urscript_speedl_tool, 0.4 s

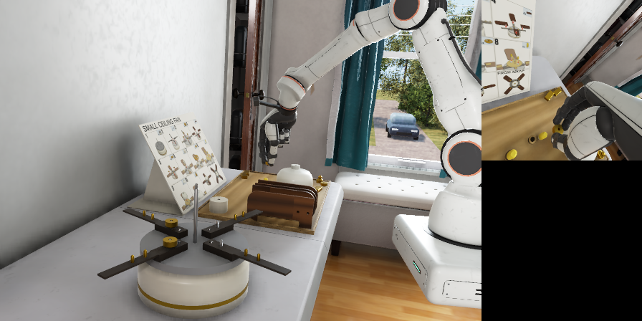R 115 322 1417, 1 100 -3, -23 3 97, 14, tips 22 50 176, 34 86 178, 9 85 177, -14 60 80, -31 60 72. Base. Camera 432, 1 23 97, 100 -5 0

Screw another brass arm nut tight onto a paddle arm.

speedl(in_tool([0.113, -0.251, -0.050, 0.15, -0.02, 0.09]), a=5)
rq_move(255)
set_thumb([0.000, 0.000, 0.000])
set_index([0.000, 0.000, 0.000])
set_middle([0.000, 0.000, 0.000])
set_ring([0.000, 0.000, 0.000])
set_little([0.000, 0.000, 0.000])
set_base([0.000, 0.000, 0.000])
